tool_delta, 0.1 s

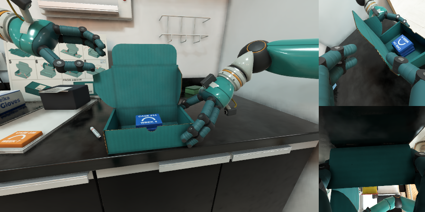R 54 154 289, -73 67 -13, 17 0 -98, 112, tips 0 -66 147, 12 60 149, -12 64 148. L -155 -5 321, 93 35 11, -14 63 -77, 45, tips 0 31 145, 12 -31 147, -12 -31 146. Base. Head -3 20. Camera 181, 0 34 94, 100 0 0

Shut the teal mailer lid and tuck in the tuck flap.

R500500500500500500485t500521504i500473502m500486503 L498490531502501499497t500499500i500502500m500500501 B500500500
